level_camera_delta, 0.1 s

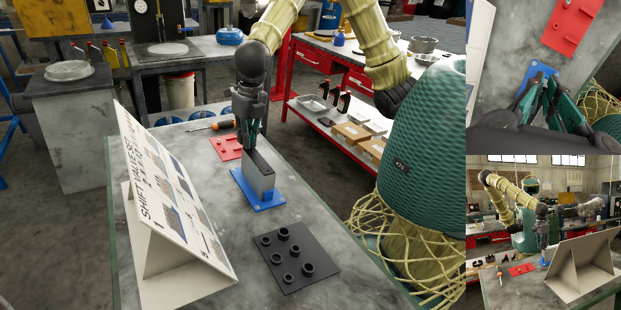R 43 431 670, -2 100 2, 85 0 53, 10. Camera 554, 0 59 81, 100 -1 0

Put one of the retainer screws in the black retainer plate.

R507499501501557500497
